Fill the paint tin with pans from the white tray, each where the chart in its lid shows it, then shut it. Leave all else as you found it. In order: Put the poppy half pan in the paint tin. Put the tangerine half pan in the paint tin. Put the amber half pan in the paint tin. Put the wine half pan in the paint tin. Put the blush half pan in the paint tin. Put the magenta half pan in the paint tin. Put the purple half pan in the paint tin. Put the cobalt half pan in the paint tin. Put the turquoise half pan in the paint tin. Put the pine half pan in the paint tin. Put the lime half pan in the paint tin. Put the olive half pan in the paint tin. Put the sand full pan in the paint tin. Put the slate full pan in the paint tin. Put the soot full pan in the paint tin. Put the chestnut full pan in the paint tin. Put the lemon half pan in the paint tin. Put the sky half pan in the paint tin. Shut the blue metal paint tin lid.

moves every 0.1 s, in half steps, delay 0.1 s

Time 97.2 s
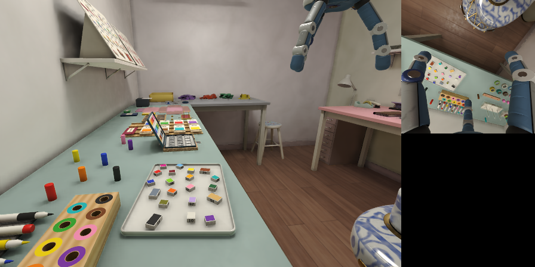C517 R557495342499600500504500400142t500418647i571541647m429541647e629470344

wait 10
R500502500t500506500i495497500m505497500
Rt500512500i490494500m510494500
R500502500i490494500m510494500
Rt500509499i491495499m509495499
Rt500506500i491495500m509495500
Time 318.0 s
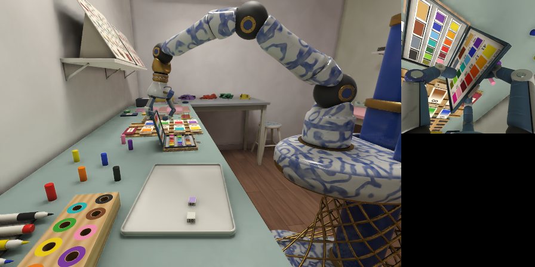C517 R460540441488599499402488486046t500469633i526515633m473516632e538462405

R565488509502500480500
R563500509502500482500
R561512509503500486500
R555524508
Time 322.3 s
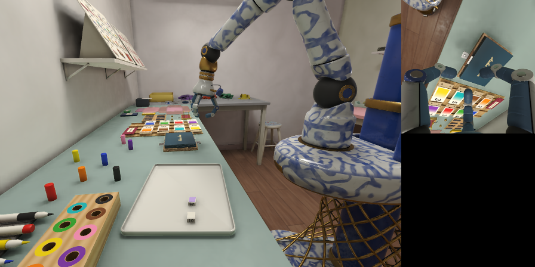C517 R499540447482598498403482486046t500469633i527515633m473516632e566438405

hold
hold
hold
hold
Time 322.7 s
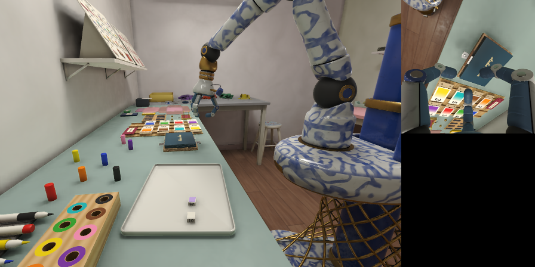C517 R499540447483598498403483485046t500469633i527515633m473516632e566438405

hold
hold
hold
hold
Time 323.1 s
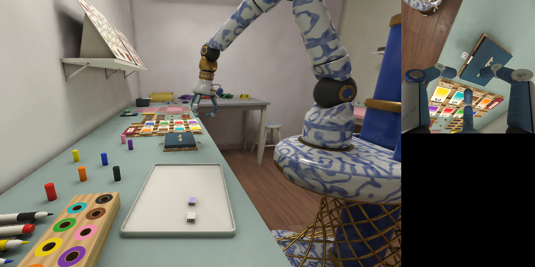C517 R499540447483598498403482485046t500469633i527515633m473516632e566438405

done
